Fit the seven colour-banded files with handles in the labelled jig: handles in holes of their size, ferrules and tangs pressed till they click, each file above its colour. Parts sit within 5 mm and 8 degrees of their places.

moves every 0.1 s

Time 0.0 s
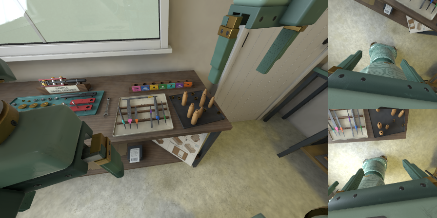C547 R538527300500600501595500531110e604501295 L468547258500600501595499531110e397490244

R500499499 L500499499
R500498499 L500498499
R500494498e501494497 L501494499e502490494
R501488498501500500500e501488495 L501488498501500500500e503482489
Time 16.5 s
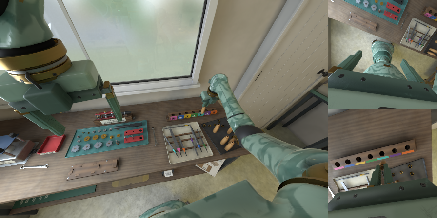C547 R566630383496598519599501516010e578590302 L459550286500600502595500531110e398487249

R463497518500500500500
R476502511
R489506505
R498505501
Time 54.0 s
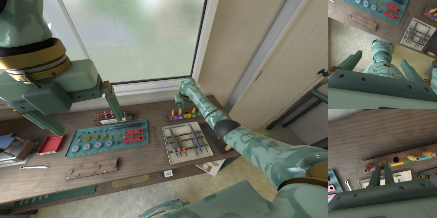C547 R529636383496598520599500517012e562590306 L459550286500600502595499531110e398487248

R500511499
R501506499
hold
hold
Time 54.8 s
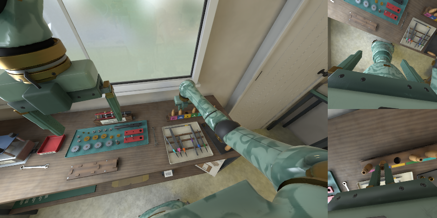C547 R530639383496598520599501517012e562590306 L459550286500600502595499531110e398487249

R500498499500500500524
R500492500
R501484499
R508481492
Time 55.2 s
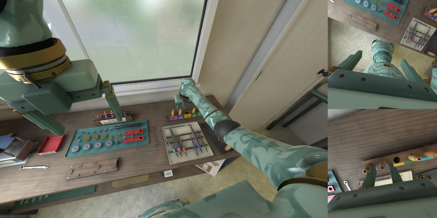C547 R530637383496598520599501517036e562590306 L459550286500600502595499531110e398487248

R518483483
R529491472
R536497465
R539501462
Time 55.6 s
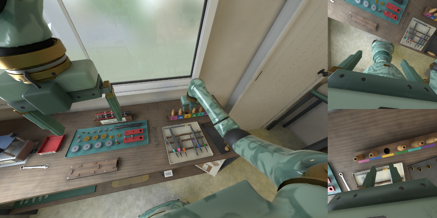C547 R540631372496598520599501516036e573596298 L459550286500600502595499531110e398487248

R539501461
R540502461
R540502461e537506463
R540502461e536503462
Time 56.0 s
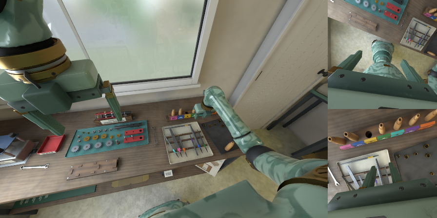C547 R555632359496598521599501516036e590601283 L459550286500600502595499531110e398487248

R539501461e536499460
R540502460e535496458
R540502460499499500500e531494456
R540502460e526493454
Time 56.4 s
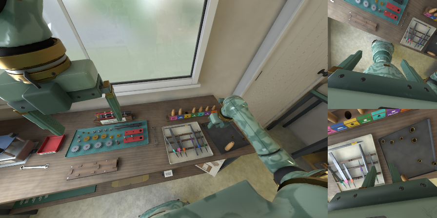C547 R574633340496598521599501517036e604600265 L459550286500600502595499531110e398487248

R539501462499500500500e520492454
R539501462e515493453
R537501464e510494456
R528501472e505495466
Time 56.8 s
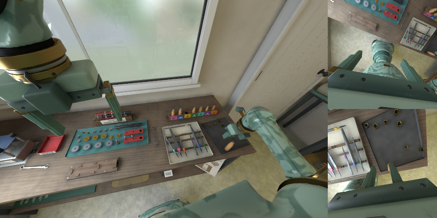C547 R590633325495598520599501517036e610597246 L459550286500600502595499531110e398487249

R519501482
R509501492
hold
R501500499
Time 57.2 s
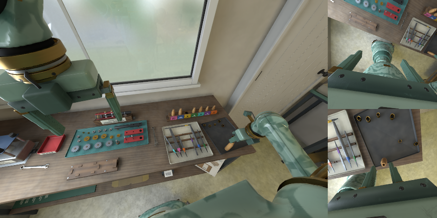C547 R594634320496598520599501517036e610596240 L459550286500600502595499531110e398487249

hold
R500501499
R500507500
R501513500
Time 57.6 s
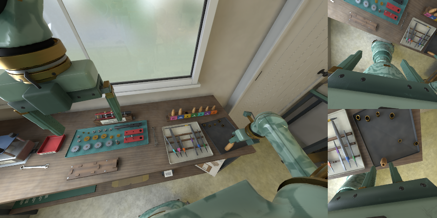C547 R595635320496598520599501517036e610597239 L459550286500600502595499531110e398487249

R501516500
R501515500501500499500
R500510500
hold
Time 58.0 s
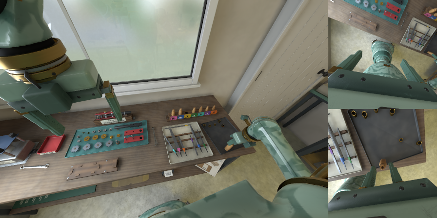C547 R595641320497598520599500517036e607599238 L459550286500600502595499531110e398487249

hold
hold
R501499500500501500464
hold
hold
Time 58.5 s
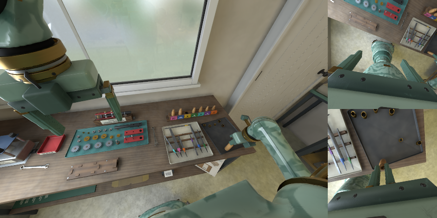C547 R595641320497598521599500516014e607599238 L459550286500600502595499531110e398487249

hold
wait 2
R499495500
R497490503
R489488514e503500519
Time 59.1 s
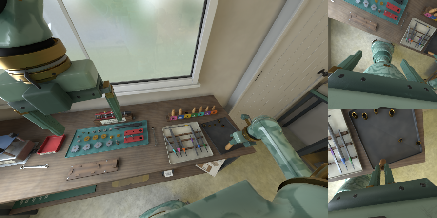C547 R595639321497598521599500516013e608598239 L459550286500600502595499531110e398487249

R479489526e500502533
R471492535e496503544
R467493541e492503550
R466494543e486503551
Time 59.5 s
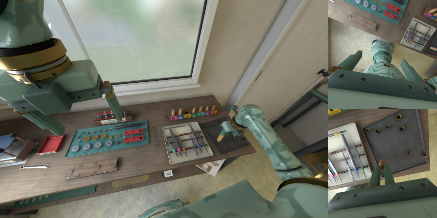C547 R584636335497598520599500516013e606600256 L459550286500600502595499531110e398487249

R466493543e480502550
R465493543e475502548
R465493543e470500546
R465494543e467498544
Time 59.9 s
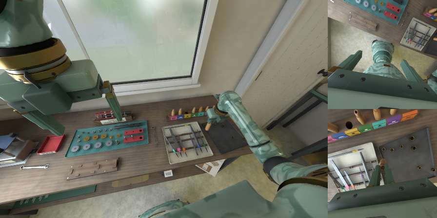C547 R569633353497598520599500516013e596600277 L459550286500600502595500531110e398487248

R465494543e464495542
R464494544e462492541
R464493543
R465494542
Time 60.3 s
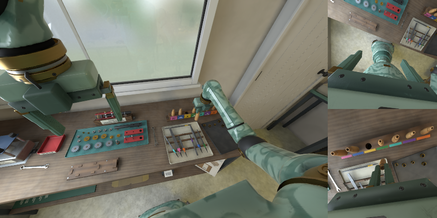C547 R554631371497598519599500516013e581596295 L459550286500600502595500531110e398487248

R467494540
R475495530
R483497519
R491499509500499501500
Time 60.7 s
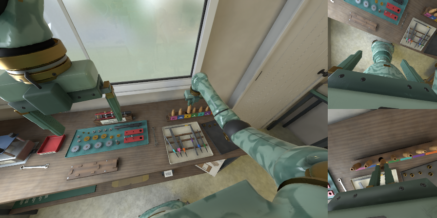C547 R544629384497598520599500516013e569589306 L459550286500600502595499531110e398487248

hold
hold
hold
hold
R499502499
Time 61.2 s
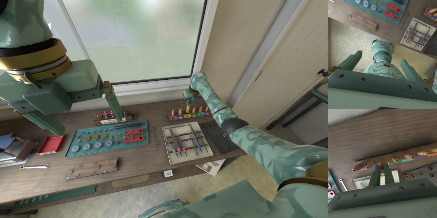C547 R543629385496598520599501517013e568588307 L459550286500600502595499531110e398487249

R498505499500501500500
R498509499
R499513499
R500515499
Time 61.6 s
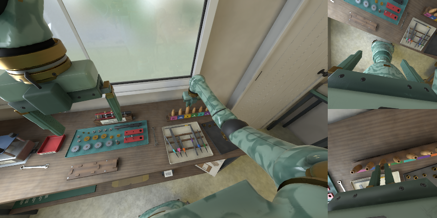C547 R542633385496598519599501516013e568589306 L459550286500600502595499531110e398487249

R500515500501500501500
R500514500
R501511500
R500506499
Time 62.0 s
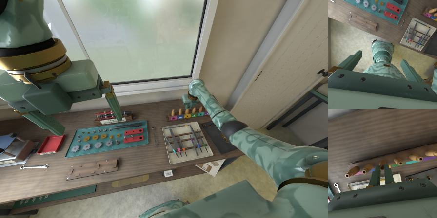C547 R542639385495598520599501516013e568590305 L459550286500600502595499531110e398487249

hold
hold
hold
R500500500499500500514
R500498500499500500520
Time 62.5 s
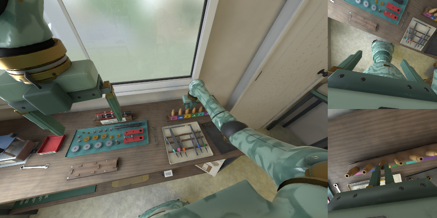C547 R542639385496598520599501516018e568590305 L459550286500600502595499531110e398488249

R500492500
R501486499
R506485496501498500500
R513490491502496500500
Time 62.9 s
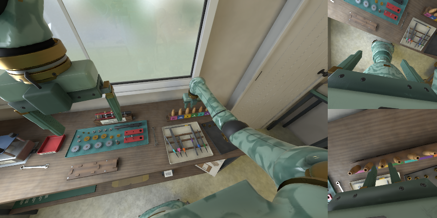C547 R543635385495598520599501517033e569590305 L459550286500600502595499531110e398487249

R525501484502493501500
R533512479503491501500
R538519476504490502500
R538520475504490502500
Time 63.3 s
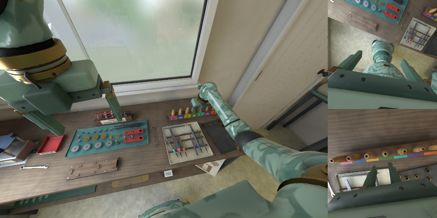C547 R556638377491597524596501529033e583596295 L459550286500600502595499531110e398488249

R539520475503490502500
R538520475503490502500
R537520476503490501500
R534519478503491501500
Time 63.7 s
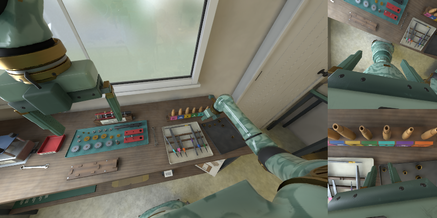C547 R570646368486595527591502541033e598597281 L459550286500600502595499531110e398488249

R526514483503493501500
R517508489502495501500
R508504494
hold
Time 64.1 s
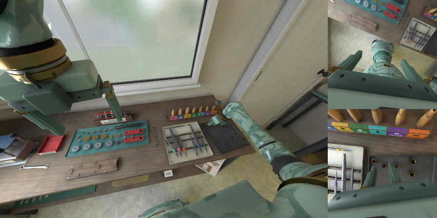C547 R580651362482594529587501549033e603597274 L459550286500600502595499531110e398488249

hold
hold
R500506500
R501514500
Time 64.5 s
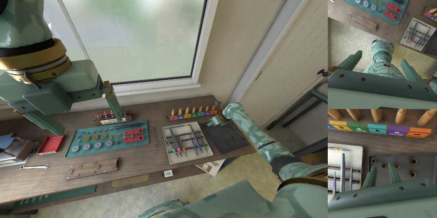C547 R580653362482594529587501549033e603597274 L459550286500600502595499531110e398487249

R501517500
R501515500501501499500
R500509500
R501504499
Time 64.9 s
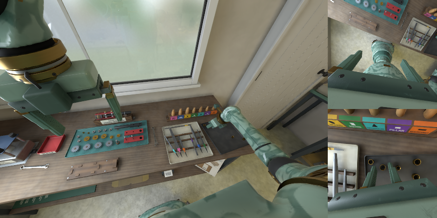C547 R581659362483594530587500549033e601599274 L459550286500600502595499531110e398487249

hold
hold
R500499500500500500468
hold
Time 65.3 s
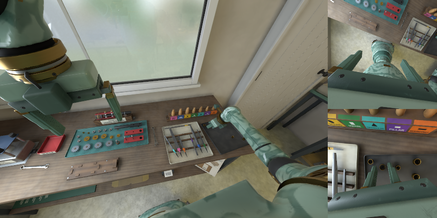C547 R581659362483594530587500549017e601599273 L459550286500600502595499531110e398487249

hold
hold
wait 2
R499494500
R496488501
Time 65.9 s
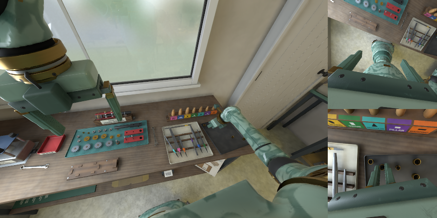C547 R581658362483594530587500548015e601598274 L459550286500600502595499531110e398487249

R486484504e496502504
R473483507e489504509
R462482511500501500500
R455480513500502500500
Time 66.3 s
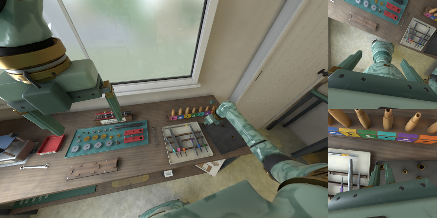C547 R571651364484594530588500548015e597599277 L459550286500600502595499531110e398487248

R454481513500502500500
R453481513500502500500
R453481514
R453481514500501501500
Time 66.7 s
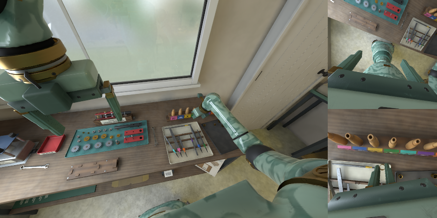C547 R551643370484594530589500546015e586600286 L459550286500600502595500531110e398487248

R454481514500502501500
R454481513501502500500
R454481513501502500500
R454481513
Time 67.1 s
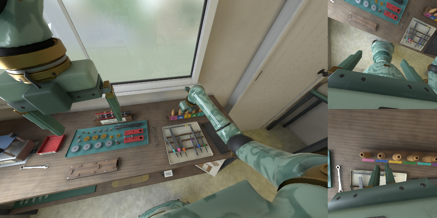C547 R531635376485594531590500543015e572598296 L459550286500600502595500531110e398487248

R460485512500501500500
R468490509500501500500
R482498505
R493504502
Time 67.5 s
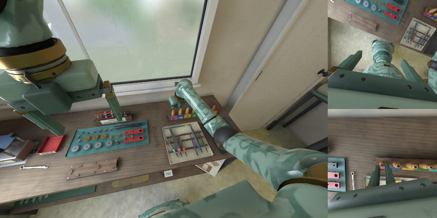C547 R517631380485594531591500542015e561595301 L459550286500600502595499531110e398487248

R499505500
hold
hold
hold
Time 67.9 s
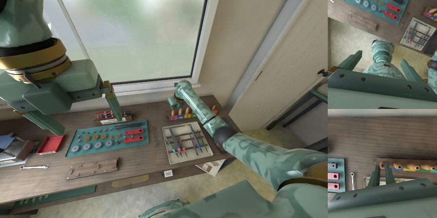C547 R517632380485594531591500542015e561595301 L459550286500600502595499531110e398487248

R499502500500501500500
R499505500
R499508500
R500511499
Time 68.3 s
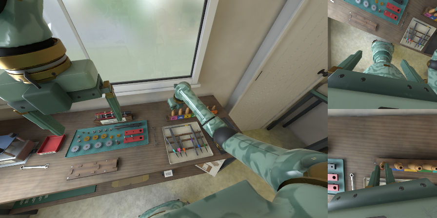C547 R517635380486594531591500541015e561595301 L459550286500600502595499531110e398487248

R500509500
R500506500
R500503500
hold
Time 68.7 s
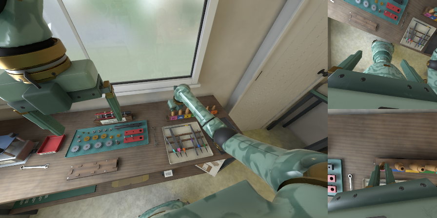C547 R516638380485594531591500541015e561595301 L459550286500600502595499531110e398487248

hold
hold
R500506499
R500513499
R501517499499500500500
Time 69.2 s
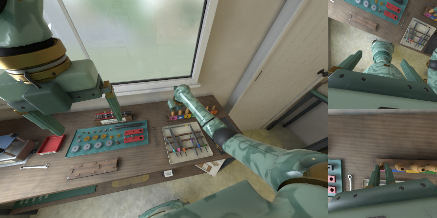C547 R516638381485594532591500541015e561596301 L459550286500600502595499531110e398487249

R501520499
R500521499
hold
hold
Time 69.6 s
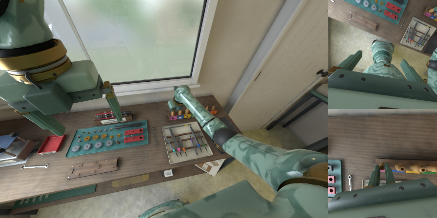C546 R516639382485593533591500541015e561596302 L459550287500600502595499531110e398488250

R500511498
R500504498
R500501499
R500499499498500500514
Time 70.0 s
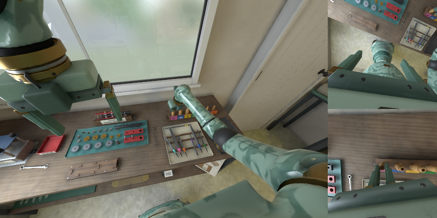C547 R517638380485594531591500541015e561596300 L459550286500600502595499531110e398487248

R500498499499500500500
R500497499
R500491500
R502485499
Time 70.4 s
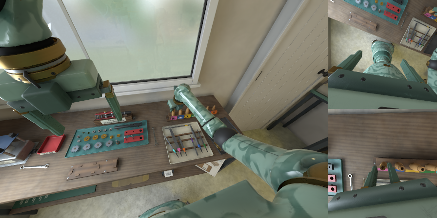C547 R517638380485594531591501541029e561595301 L459550286500600502595499531110e398487248

R510484497500501500500
R521489495500502500500
R535500492500504500500
R546509490500505500500
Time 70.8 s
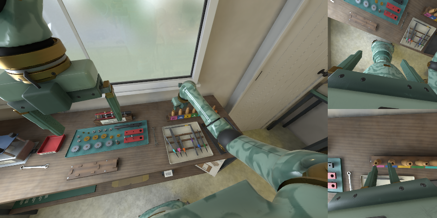C547 R525633378486594531592501538029e567597299 L459550286500600502595499531110e398487248

R550513488500505500500
R551514488500505500500
R552515488500505500500
R552515488500505500500
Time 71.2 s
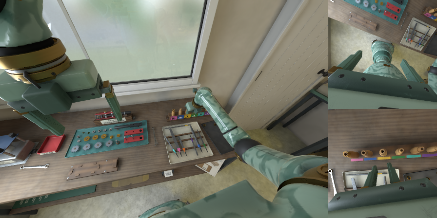C547 R547639374488594532595501531029e581600290 L459550286500600502595499531110e398487248

R552514489500505499500e527502479
R551514489499505499500
R550515488499505500500
R551515488500506500500
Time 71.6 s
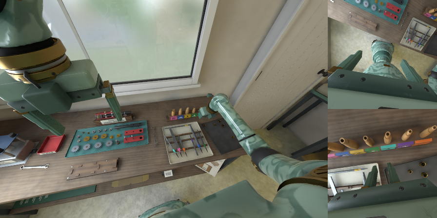C547 R569645369491594533597501524029e593600281 L459550286500600502595499531110e398487248

R550514489500506500500
R548513489500505500500
R535509492500503500500
R523506495500502499500
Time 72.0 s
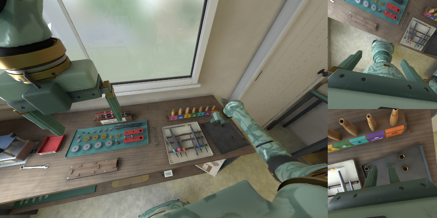C547 R588650365493594533598501517029e601598274 L459550286500600502595499531110e397487248

R511502497
R504501498500501500500
hold
hold
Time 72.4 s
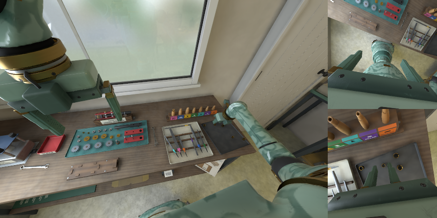C547 R591651364494594534599501516029e603597273 L459550286500600502595499531110e398487248

R499507500
R500514500
R500517500
R500516500501500499500
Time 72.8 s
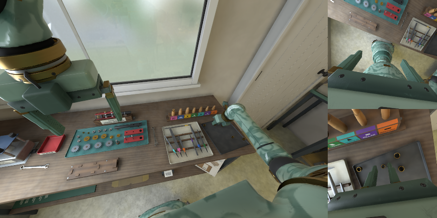C547 R591656364494594533599501516029e601598274 L459550286500600502595499531110e398487248

R500510499
hold
hold
hold
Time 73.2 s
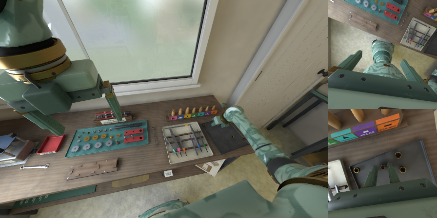C547 R591659364495594534599500516029e600599273 L459550286500600502595499531110e398487248

R500500500500500500471
hold
hold
hold
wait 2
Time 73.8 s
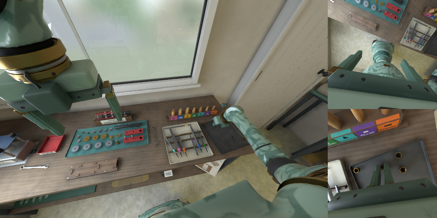C547 R591659364495594534599500516011e600599273 L459550286500600502595499531110e398487248

R501493501
R502485504500501500500
R505474514500506500500
R509467524500511501500
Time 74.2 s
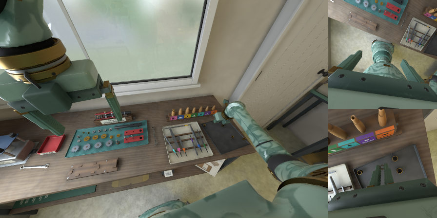C547 R592651368496594534599500510011e601598276 L459550286500600502595499531110e398487249

R512461533500514500500
R511463538500514500500
R506471544500511500500
R501482546500507500500
